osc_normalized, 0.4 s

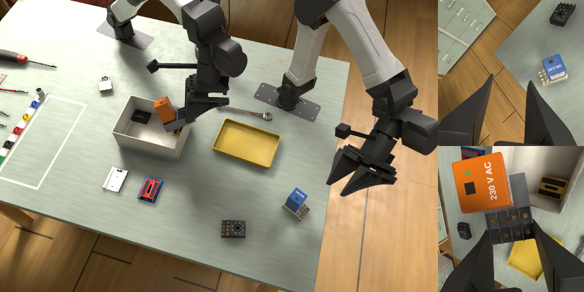R 317 108 141, 40 11 -91, -76 -51 -39, 55. L 345 506 167, 77 -8 -63, -52 -65 -56, 47. Camera 745 414 904, -43 -22 -87, -47 89 1

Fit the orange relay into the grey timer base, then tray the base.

[-0.111, 0.242, -0.038, -0.393, -0.099, 0.657, -0.21, 0.001, -0.001, 0.000, 0.000, 0.000, 0.000, -0.26]
